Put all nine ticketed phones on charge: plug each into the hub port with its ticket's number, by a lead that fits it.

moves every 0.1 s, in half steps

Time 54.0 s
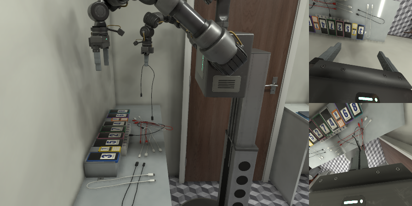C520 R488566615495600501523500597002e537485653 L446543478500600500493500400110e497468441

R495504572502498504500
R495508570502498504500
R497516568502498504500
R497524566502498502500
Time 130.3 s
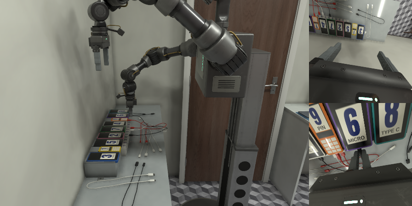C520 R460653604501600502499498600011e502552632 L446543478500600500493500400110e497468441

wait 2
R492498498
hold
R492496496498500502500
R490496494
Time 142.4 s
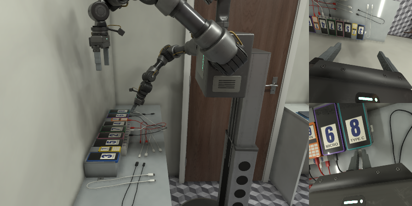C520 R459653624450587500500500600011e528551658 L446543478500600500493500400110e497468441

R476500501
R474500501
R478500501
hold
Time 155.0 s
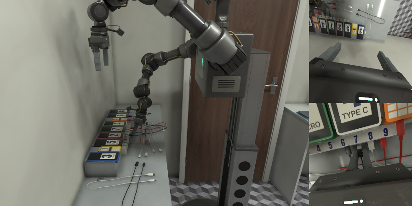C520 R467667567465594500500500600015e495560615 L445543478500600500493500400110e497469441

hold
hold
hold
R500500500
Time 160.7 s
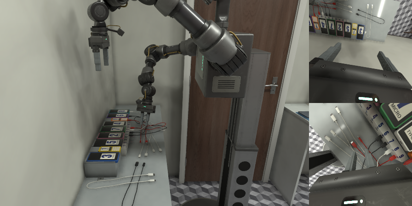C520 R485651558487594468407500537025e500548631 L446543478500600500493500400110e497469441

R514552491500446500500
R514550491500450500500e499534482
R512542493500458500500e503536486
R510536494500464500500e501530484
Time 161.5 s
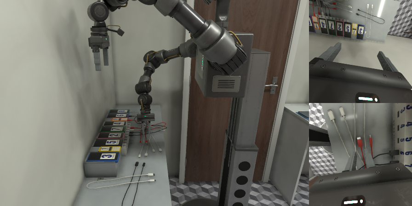C520 R488664556503594466400500491025e499557624 L445543478500600500493500400110e497468441

R502500500
hold
R500500498500500500475
R499500478
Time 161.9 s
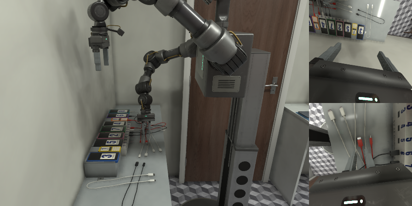C520 R488665555503594466400500491018e499558624 L446543478500600500493500400110e497468441

R498500454500498500500
R497500438
R497502432500498500500
R497514442500498500500
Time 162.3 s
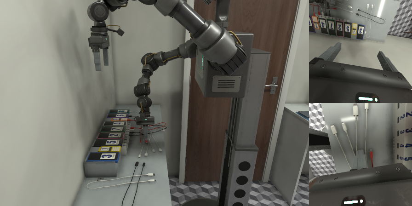C520 R488665542504594466401500490000e495560615 L445543478500600500493500400110e497468441

R498524460
R501532480
R500534494
R500528500
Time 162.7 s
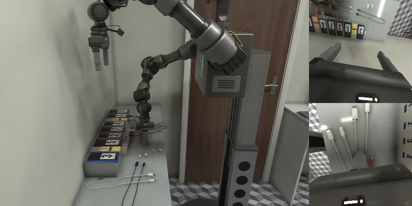C520 R488672538504594466401500490000e495565609 L445543478500600500493500400110e497468441

R500520500
hold
hold
R500500500
hold
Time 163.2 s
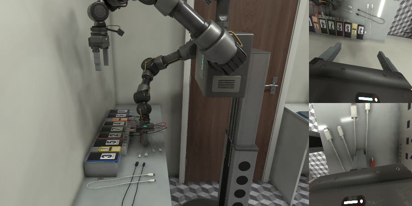C520 R487674538504594466401500490000e496567608 L445543478500600500493500400110e497468441

R502500500500500500523
hold
hold
hold
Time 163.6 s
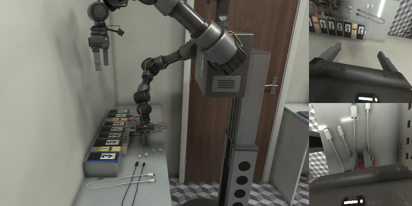C520 R488674538504594466401500489023e496567608 L445543478500600500493500400110e497468441

hold
hold
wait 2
R500500502
R506500506
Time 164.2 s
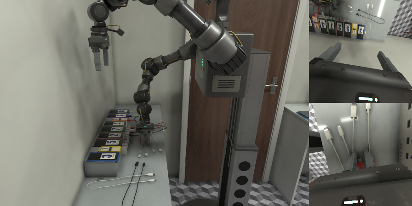C520 R488674539504594466401500489023e496567608 L445543478500600500493500400110e497468441

R513500513
R511500519
R503500524
R497500528
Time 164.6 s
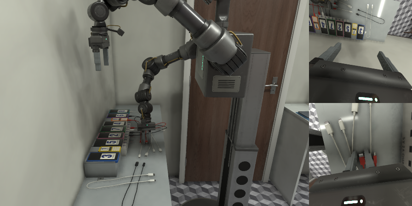C520 R489674543504594466401500490023e497567611 L446543478500600500493500400110e497468441

R497500528
R497500526
R497500522
R497500512
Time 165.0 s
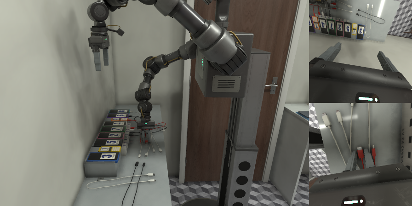C520 R489674548504594466401500489023e498566615 L445543478500600500493500400110e497468441

hold
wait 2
R500500502500500500497
R500502502
hold
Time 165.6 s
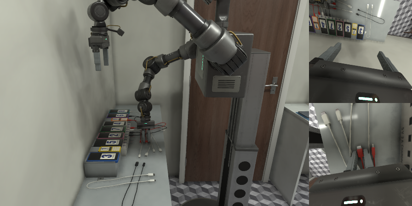C520 R488674548504594465401500489020e498566616 L445543478500600500493500400110e497468441

hold
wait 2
R502502500502502500480
hold
R500502500500500500500
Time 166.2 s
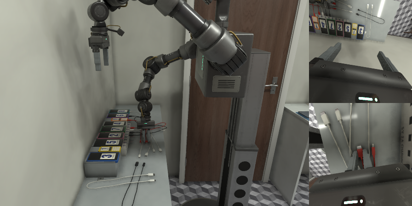C520 R488674548503594466400500490015e498566616 L446543478500600500493500400110e497468441

hold
hold
hold
R500476500500508500500
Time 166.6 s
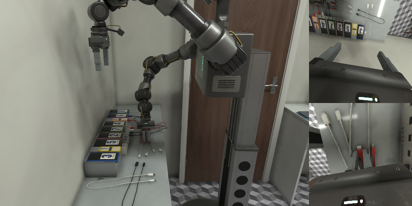C520 R489674548503594466400500491015e498566616 L446543478500600500493500400110e497468441

R498450498500518500500
R496436496500534500500e497464526
R496438490500548500500
R491450472500556500500
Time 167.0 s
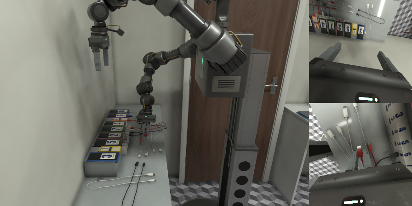C520 R488661547494594466402500518015e498560621 L446543478500600500493500400110e497469441

R488470455500558500500
R487486441500560500500
R487494433500560500500
R485496429500560500500
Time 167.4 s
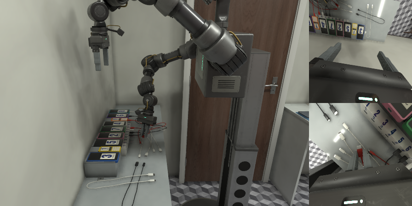C520 R485658534480594472419500558015e495563612 L445543478500600500493500400110e497469441

R485496429500558500500
R485496431500558500500
R485500435500560500500
R480508445500560500500
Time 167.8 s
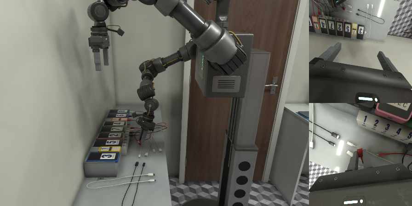C520 R481658520471594483450501587015e493569593 L446543478500600500493500400110e497469441

R476518459500560500500e504524412
R469530479502556500500
R464536492502550500500
R464536500500542500500
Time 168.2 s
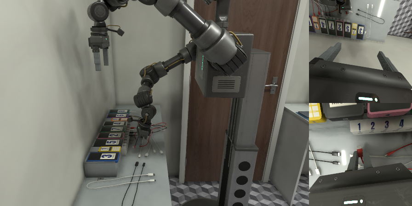C520 R474664516467594496487500599015e494574578 L445543478500600500493500400110e497469441

R464530502498534502500
R466518502500520502500
R472506501500508500500
R484500499
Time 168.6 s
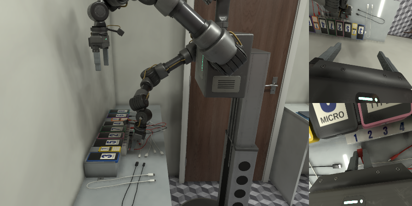C520 R468667516466594500500500600015e496576573 L445543478500600500493500400110e497469441

hold
hold
hold
R498500502
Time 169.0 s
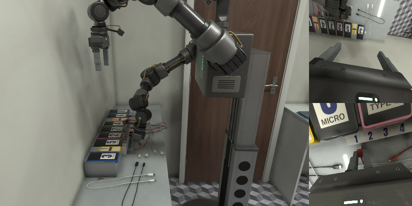C520 R467667516466594500500500600015e496576573 L446543478500600500493500400110e497469441

R494500500
R492500500
R490500500
R488498499
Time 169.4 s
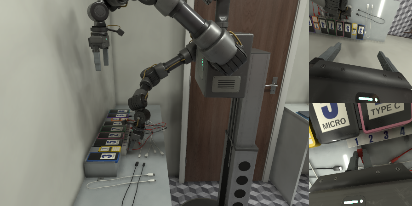C520 R466667516466594500500500600015e495576573 L446543478500600500493500400110e497469441

R484498499
R480500501
R476500501
R474500501
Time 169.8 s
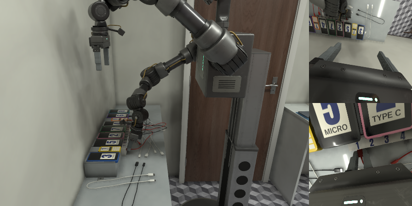C520 R464667516467595500499500600015e495575572 L446543478500600500493500400110e497469441

R472500501
R472500501
R474500501
R488500501
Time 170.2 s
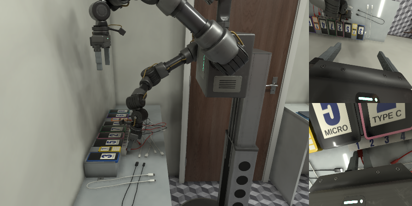C520 R464667516468595500499500600015e495575571 L447542478500600500493500400110e497469441

R502500502
R504500500
R504500500
hold
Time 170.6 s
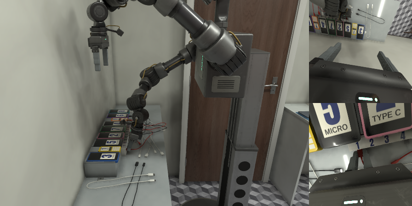C520 R464667516466594500500500600015e495575573 L445543478500600500493500400110e497469441

hold
R502500500
hold
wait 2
R500500500500500500500
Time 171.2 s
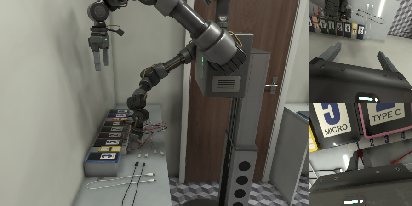C520 R464667516466594500500500600015e495575573 L445543478500600500493500400110e497469441

hold
hold
hold
R502500500500500500510
hold
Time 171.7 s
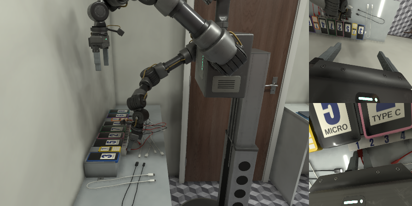C520 R464667516466594500500500600017e495575573 L445543478500600500493500400110e497469441

hold
hold
hold
R506484500500496500500
R518462501500490502500
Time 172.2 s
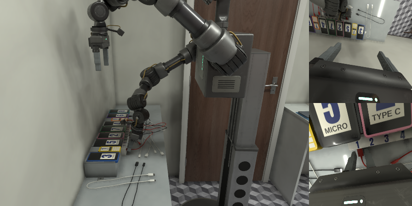C520 R464666516466594499499500600025e495575573 L445543478500600500493500400110e497469441

R526450499500476504500
R530452497500460504500
R530454495500448506500
R530458495498442506500
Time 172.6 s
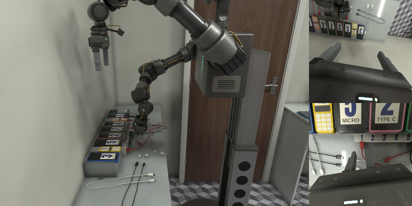C520 R470656516464593490472500596025e492569581 L446543478500600500493500400110e497469441

R528466495498442506500
R530476499496442504500
R534494502496442504500
R534510508496442504500
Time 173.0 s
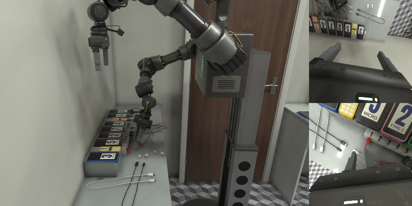C520 R477651515468591473435500576025e490564592 L445543478500600500493500400110e497469441

R536522510494442504500
R536530512494442504500
R536534512494444504500
R532534509494446502500
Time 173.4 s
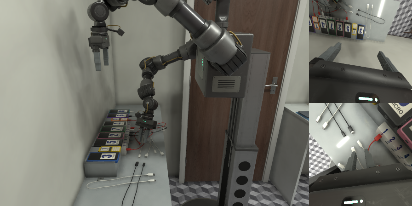C520 R484657517480589459410500543025e493566603 L445543478500600500493500400110e497469441

R526530507494452502500
R520528507494460502500e506506510
R518522507496468500500e502502504
R514518505496476500500
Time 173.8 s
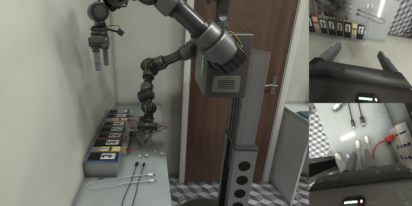C520 R489663519493587451401500514025e494567605 L445543478500600500493500400110e497469441

R508510502498486500500
R504506502500494500500
hold
hold
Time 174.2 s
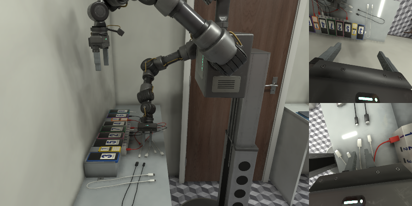C520 R490664519496587450400500507025e495567605 L445543478500600500493500400110e497469441

R500500498500502500500
R501510486500508500500
R499520472500516500500
R500526466500520500500
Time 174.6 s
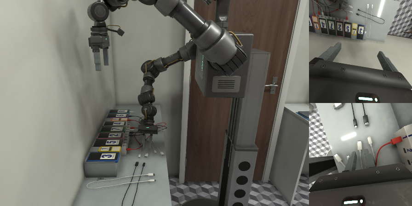C520 R490667515492587450401500515025e495570603 L445543478500600500493500400110e497469441

R498526466500520500500
R499524472500516500500
R499522482500512500500
R500518492
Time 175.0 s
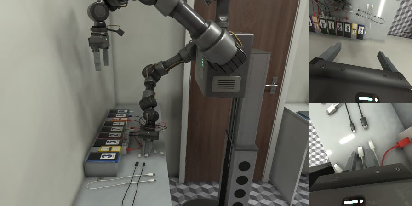C520 R489672510488587452403500526025e497576597 L445543478500600500493500400110e497469441

R500514498
R500508500
hold
hold
R500502500500500500475
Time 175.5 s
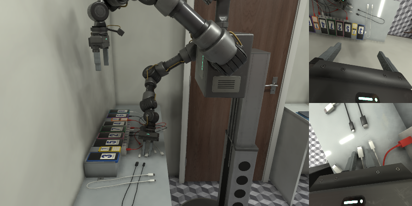C520 R489673510487587452403500526025e498578597 L446543478500600500493500400110e497469441

hold
hold
hold
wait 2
R500476500500510500500
